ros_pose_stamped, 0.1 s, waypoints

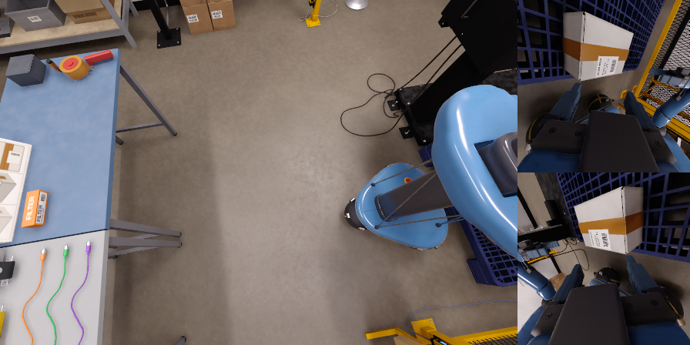R 538 -159 405, 0 71 -71, 0 -71 -71, 80. L 535 169 405, 0 -71 -71, 1 -71 71, 81. Base. Camera -924 -112 1692, 2 33 -94, 98 -17 -4
right_pose: {position: {x: 0.5381, y: -0.1588, z: 0.4051}, orientation: {x: -0.923, y: -0.001, z: -0.003, w: 0.384}}
right_gripper: {position: 0.0802}
left_pose: {position: {x: 0.5352, y: 0.1690, z: 0.4052}, orientation: {x: 0.924, y: 0.004, z: 0.001, w: 0.382}}
left_gripper: {position: 0.0812}
base: {forward: 0.0000, left: 0.0000, turn_left: 0.000}

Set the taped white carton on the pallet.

finished: true
